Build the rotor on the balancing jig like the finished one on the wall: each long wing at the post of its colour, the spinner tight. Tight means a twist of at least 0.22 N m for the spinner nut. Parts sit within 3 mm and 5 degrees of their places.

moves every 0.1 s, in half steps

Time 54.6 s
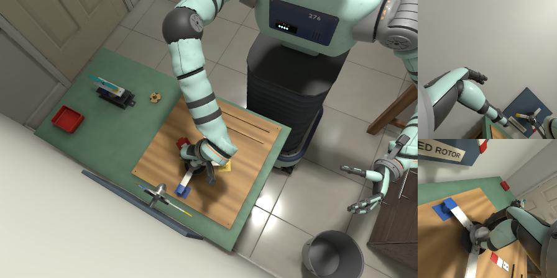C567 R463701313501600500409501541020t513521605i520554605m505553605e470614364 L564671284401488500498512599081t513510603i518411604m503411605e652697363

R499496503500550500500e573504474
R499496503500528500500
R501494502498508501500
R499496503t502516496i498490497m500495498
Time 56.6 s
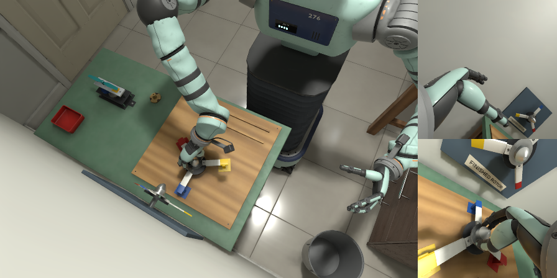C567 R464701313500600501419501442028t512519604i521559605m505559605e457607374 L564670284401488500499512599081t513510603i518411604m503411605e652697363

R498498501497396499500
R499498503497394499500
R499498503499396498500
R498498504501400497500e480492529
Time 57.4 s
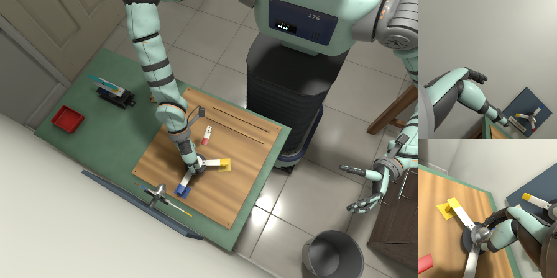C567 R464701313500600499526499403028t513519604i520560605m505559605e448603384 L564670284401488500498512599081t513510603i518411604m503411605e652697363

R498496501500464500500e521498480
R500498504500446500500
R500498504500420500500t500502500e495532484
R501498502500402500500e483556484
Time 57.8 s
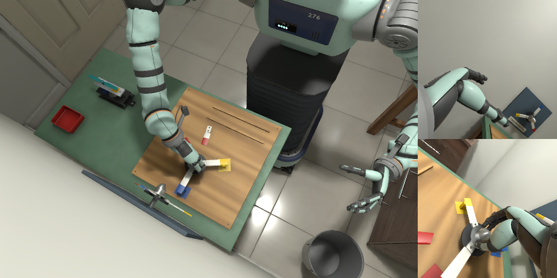C567 R464700313500600499570499429029t513518605i519560605m505559605e450605381 L564670285401488500498512599081t513510603i518411604m503411605e651697363

R499498503502396499500e478578483 Le495504499
R498498501500396500500e487590475
R497498502500396500500e509592464
R498500504500408500500t499502499
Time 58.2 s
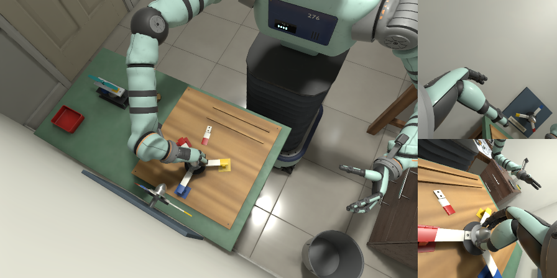C567 R464701313500600500600500500028t513519605i519560605m505559605e448622375 L564670284401489500498512599081t513510603i518411604m503411605e651697363

R501498502499430498500t499501500
R505496501499456498500
R504496502500482500500t500499500
R502496503500496500500
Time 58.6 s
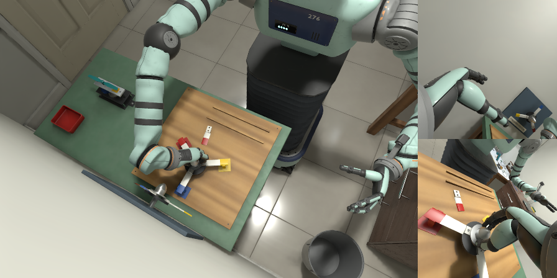C567 R464701313500600500596500527029t512519605i519560605m505559605e454629369 L564670284401488500499512599081t513510603i518411604m503411605e652697363

R500498504
hold
hold
Rt500503500i501498500m500497500
Rt500505500i501496500m500495500
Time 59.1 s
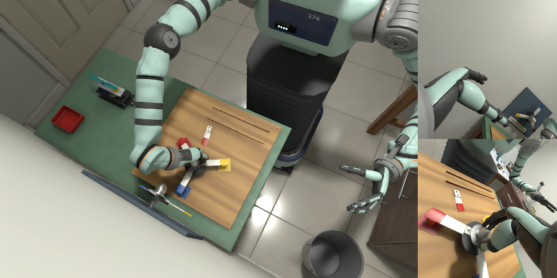C567 R464701313500600500596500527027t513519604i520559605m505558605e454629369 L564670284401488500498512599081t513510603i518411604m503411605e652697363

Rt501500500i500495500m500495500
Rt500499500i500495500m500495500
Ri500495500m501500500
Rt500506499i500499500m500498499
Rt501514497i499497499m500495498
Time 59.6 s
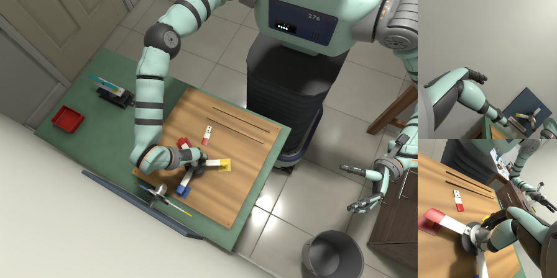C567 R464701313500600500596500527024t513518605i521555606m505555606e454629369 L564670284401488500498512599081t513510603i518411604m503411605e652697363

Rt502520494i498493497m499491496
R499496503500504500500t502520494i498492497m500491496
R501496502500524500500i499491497m500490496
R501496502500548500500
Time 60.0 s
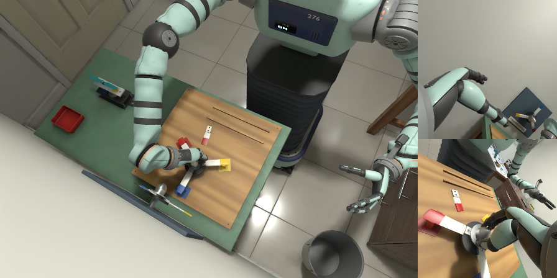C567 R464701313500600500598500519021t513521604i520555605m506555605e453628371 L564670284401488500499512599081t513510603i518411604m503411605e652697363

R499496503500574500500
R499496503500594500500
R499496503500602500500
R501496502500604500500e480442545
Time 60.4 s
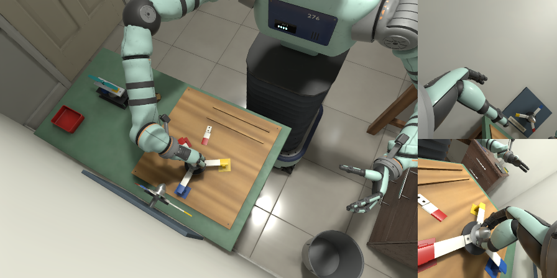C567 R464701313500600501589500454021t512522604i521554605m506555605e443618382 L564670285401488500499512599081t513510603i518411604m503411605e652697363

R501496502497604499500
R503496501497604499500
R503496501500604500500
R502496499500602500500
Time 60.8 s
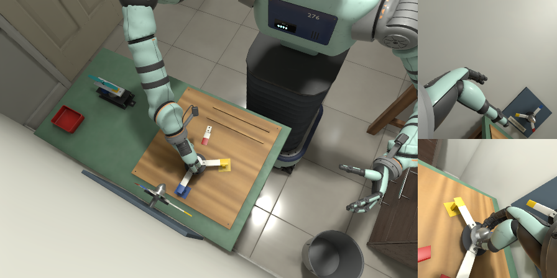C567 R464701313501600500529500404021t511521604i521553605m506555605e448603384 L564670285401488500499512599081t513510603i518411604m503411605e651697363

R500494500501592502500e567462464
R498494501501582502500t505520494
R498496501501582502500e548488471
R498496501499592503500e532508471
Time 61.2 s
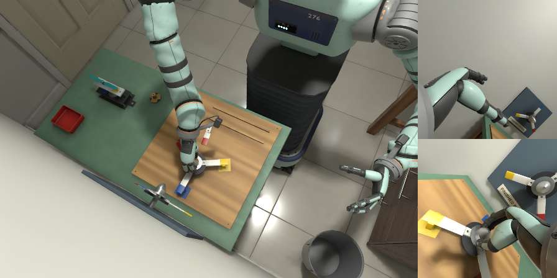C567 R464701312501600500463500407021t511521604i520553605m506554605e460598377 L564670284401488500499512599081t513510603i518411604m503411605e651697363

R499496503501600502500e518524473
R501496502503602501500e510540470
R501496502503604501500e509550469
R501496502501604502500t505520494
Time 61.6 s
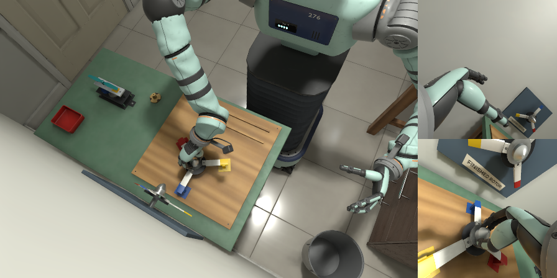C567 R463701313501600500408501461021t512521604i521554605m506554605e462605371 L564670284401488500498512599081t513510603i518411604m503411605e651697363

R501496502501604502500
R501496502500604500500
R501496502500594500500
R501498502500574500500e546536472
